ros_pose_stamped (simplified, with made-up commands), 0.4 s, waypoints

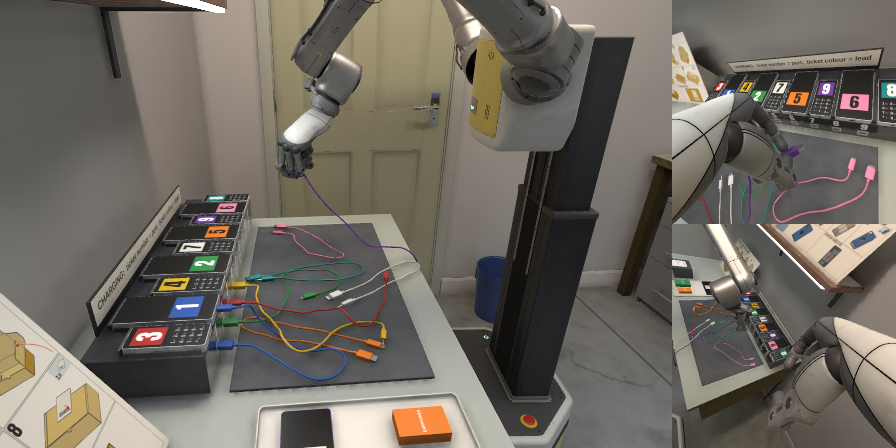R 478 -168 518, -12 13 -98, 72 69 0, 20, tips 15 25 122, 17 75 123, 7 47 80, -11 43 72. L 592 201 192, 4 -22 -97, -71 -69 13, 0, tips 18 -40 121, 19 -64 125, 7 -49 68, -11 -46 61. Base. Camera 516 1117 487, -1 -91 -41, -100 1 0
right_pose: {position: {x: 0.4777, y: -0.1683, z: 0.5184}, orientation: {x: -0.392, y: -0.916, z: -0.034, w: 0.080}}
right_gripper: {position: 0.0202}
right_thumb: {thumb_x: 0.0155, thumb_y: 0.0247, thumb_z: 0.1220}
right_index: {index_x: 0.0173, index_y: 0.0753, index_z: 0.1233}
right_middle: {middle_x: 0.0067, middle_y: 0.0469, middle_z: 0.0804}
right_ring: {ring_x: -0.0108, ring_y: 0.0431, ring_z: 0.0719}
left_pose: {position: {x: 0.5922, y: 0.2006, z: 0.1924}, orientation: {x: 0.918, y: -0.379, z: 0.063, w: 0.096}}
left_gripper: {position: 0.0005}
left_thumb: {thumb_x: 0.0179, thumb_y: -0.0397, thumb_z: 0.1215}
left_index: {index_x: 0.0185, index_y: -0.0639, index_z: 0.1248}
left_middle: {middle_x: 0.0071, middle_y: -0.0488, middle_z: 0.0678}
left_ring: {ring_x: -0.0108, ring_y: -0.0463, ring_z: 0.0605}
base: {forward: 0.0000, left: 0.0000, turn_left: 0.000}

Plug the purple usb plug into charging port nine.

right_pose: {position: {x: 0.4775, y: -0.1678, z: 0.5186}, orientation: {x: -0.392, y: -0.916, z: -0.034, w: 0.079}}
right_gripper: {position: 0.0118}
right_thumb: {thumb_x: 0.0161, thumb_y: 0.0289, thumb_z: 0.1219}
right_index: {index_x: 0.0180, index_y: 0.0683, index_z: 0.1236}
right_middle: {middle_x: 0.0067, middle_y: 0.0468, middle_z: 0.0812}
right_ring: {ring_x: -0.0109, ring_y: 0.0429, ring_z: 0.0720}
left_pose: {position: {x: 0.5259, y: 0.2508, z: 0.2077}, orientation: {x: 0.830, y: -0.545, z: 0.089, w: 0.083}}
left_gripper: {position: 0.0002}
left_thumb: {thumb_x: 0.0195, thumb_y: -0.0599, thumb_z: 0.1134}
left_index: {index_x: 0.0237, index_y: -0.0399, index_z: 0.1083}
left_middle: {middle_x: 0.0071, middle_y: -0.0490, middle_z: 0.0685}
left_ring: {ring_x: -0.0108, ring_y: -0.0463, ring_z: 0.0612}
base: {forward: 0.0001, left: 0.0000, turn_left: 0.000}
